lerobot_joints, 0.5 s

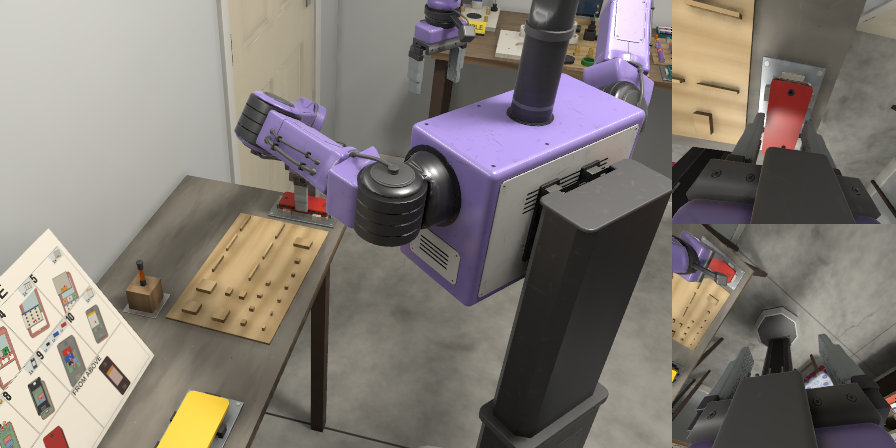R joints 144 42 60 116 97 102 -150, 401 -139 357, 0 0 -100, 0 -100 0, 94. L joints 93 10 57 66 87 73 -111, 572 60 41, 0 0 -100, 63 -78 0, 54. Torso joints 836. Base. Camera -523 771 962, 64 -47 -61, -57 -82 3
{"right_j1.pos": 143.9, "right_j2.pos": 42.0, "right_j3.pos": 60.4, "right_j4.pos": 115.7, "right_j5.pos": 97.0, "right_j6.pos": 101.6, "right_j7.pos": -150.3, "right_grip.pos": 100, "left_j1.pos": 93.0, "left_j2.pos": 10.0, "left_j3.pos": 56.6, "left_j4.pos": 65.9, "left_j5.pos": 87.4, "left_j6.pos": 72.8, "left_j7.pos": -110.7, "left_grip.pos": 57, "t1.pos": 835.9, "forward.pos": 0.0, "left.pos": 0.0, "turn_left.pos": 0.0}

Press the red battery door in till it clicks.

{"right_j1.pos": 143.9, "right_j2.pos": 41.9, "right_j3.pos": 60.4, "right_j4.pos": 115.7, "right_j5.pos": 97.0, "right_j6.pos": 101.6, "right_j7.pos": -150.2, "right_grip.pos": 100, "left_j1.pos": 94.6, "left_j2.pos": 10.7, "left_j3.pos": 56.9, "left_j4.pos": 67.4, "left_j5.pos": 87.5, "left_j6.pos": 73.8, "left_j7.pos": -110.7, "left_grip.pos": 57, "t1.pos": 835.9, "forward.pos": -0.1, "left.pos": 0.0, "turn_left.pos": 0.0}
